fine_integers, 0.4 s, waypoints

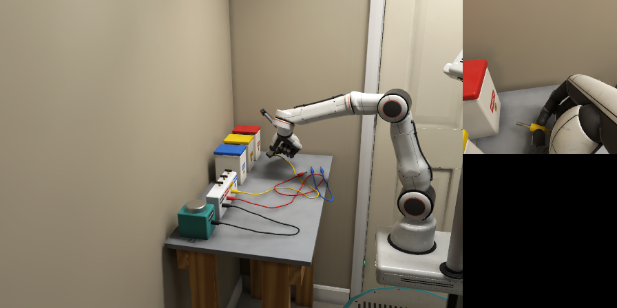R 634 -276 891, 49 -17 -85, -47 -88 -10, 0, tips 24 51 154, 27 79 156, 9 64 89, -15 61 79, -31 60 72. Base. Camera 282 1539 1624, 27 -89 -36, -96 -27 -4
63406,-27601,89066,28893,-7742,8355,0,2449,5084,15391,2671,7871,15605,949,6432,8935,-1472,6118,7929,-3129,5981,7186,0,0,0

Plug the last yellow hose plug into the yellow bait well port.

65145,-20693,88528,31820,-1979,8468,17,2610,6080,14908,2826,6886,15093,951,6441,8937,-1508,6168,7891,-3063,5972,7185,2,6,0
